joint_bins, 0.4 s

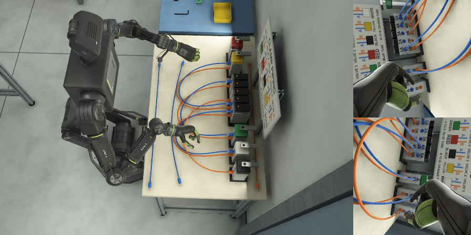R joints 17 41 -30 129 2 -72 -14, 496 -249 139, 56 -56 -61, 72 69 3, 13, tips 15 27 124, 15 67 126, 6 44 74, -10 40 66, -21 39 59. L joints 12 41 -20 129 10 -70 -22, 490 274 136, 55 54 -64, -70 71 0, 13, tips 15 -27 124, 15 -67 126, 7 -43 74, -10 -40 66, -21 -39 60. Torso joints 451. Base. Camera 448 -786 1607, -3 42 -91, 100 4 -1

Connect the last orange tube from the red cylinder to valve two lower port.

94 142 158 139 103 103 162 36 128 128 128 128 128 128 128 128 128 128 128 128 128 128 128 111 106 120 147 64 85 156 35 128 128 128 128 128 128 128 128 128 128 128 128 128 128 128 128 128 128 128
